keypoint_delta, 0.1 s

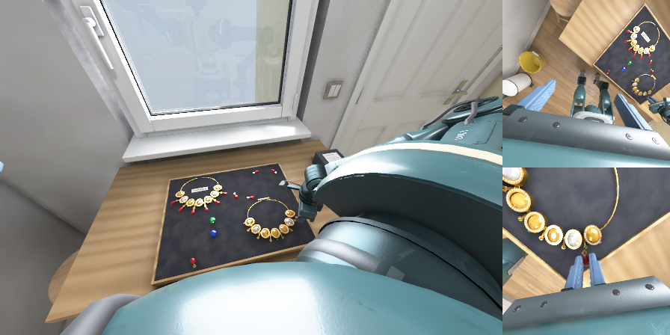R 179 548 312, 0 100 1, 24 -1 97, 12. L -344 127 100, 0 100 0, 77 0 64, 110. Base. Head -39 44. Camera 1403, 0 69 72, 100 0 0

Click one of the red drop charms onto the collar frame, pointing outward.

R500500501503500510497501486 L500500500 B500500500 E501500
